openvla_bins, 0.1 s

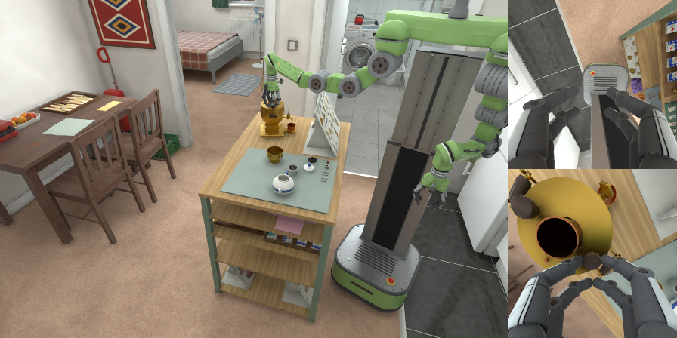R 100 -381 1747, 1 81 58, 66 43 -62, 23, tips 18 -19 146, 18 20 147, -18 7 143, -18 -7 143. L 729 142 1252, 2 81 58, -78 -35 51, 40, tips 18 28 146, 18 -28 146, -18 -28 146, -18 28 146. Base. Camera 1794, -2 -81 -58

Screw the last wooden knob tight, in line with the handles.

130 128 127 128 102 109 53 128 127 128 128 129 128 128 130 128 128 126 128 128 128 128 128 128 128 81 128 128 128 128 128 128 128 128 128 128 128 128 128 128 128
